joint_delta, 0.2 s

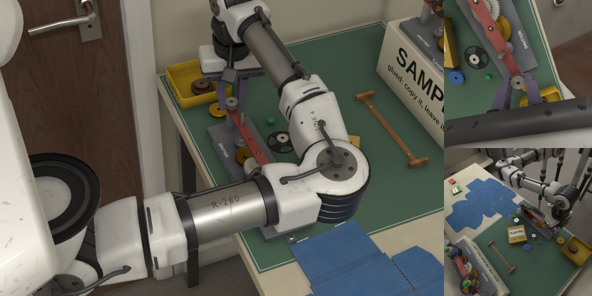R joints 12 91 -81 105 94 -99 -163, 614 313 83, 0 -1 -100, -97 24 -1, 24. Torso joints 577. Base. Camera 246 -487 908, 27 62 -74, 92 -39 1

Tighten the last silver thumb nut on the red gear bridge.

R501510491504503511772491 B500500500
